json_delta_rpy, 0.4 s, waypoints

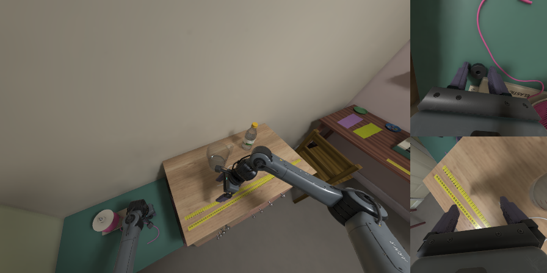R 459 -120 290, 0 46 -89, 97 -22 -11, 94. L 459 296 15, 0 1 -100, -37 93 1, 45. Base. Camera 236 -13 978, 64 -11 -76, -16 -99 0

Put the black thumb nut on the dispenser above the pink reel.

{"right": {"position": {"x": -0.1, "y": 0.0, "z": 0.0}}, "left": {"grip": 0.31}, "base": {"forward": -0.1, "left": -0.1, "turn_left": 0.0}}
